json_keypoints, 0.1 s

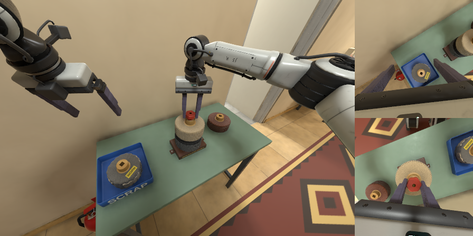R 547 -114 223, 0 0 -100, 13 99 0, 43. L 486 216 318, 36 -2 -93, -6 -100 -1, 127. Base. Head -7 41. Camera 154 -10 555, 75 -9 -66, -12 -99 0
{"right": {"points": [547.9, -114.1, 343.3, 543.3, -144.7, 223.2, 551.6, -82.5, 223.5]}, "left": {"points": [442.2, 217.9, 429.8, 481.1, 142.6, 317.5, 489.9, 289.3, 318.3]}, "base": [0.0, 0.0, 0.000], "head": [-0.116, 0.715]}

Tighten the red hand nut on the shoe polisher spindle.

{"right": {"points": [547.9, -113.1, 343.5, 532.7, -135.5, 223.6, 562.1, -91.3, 223.4]}, "left": {"points": [442.4, 218.0, 429.7, 481.3, 142.6, 317.4, 490.2, 289.2, 318.2]}, "head": [-0.119, 0.715]}
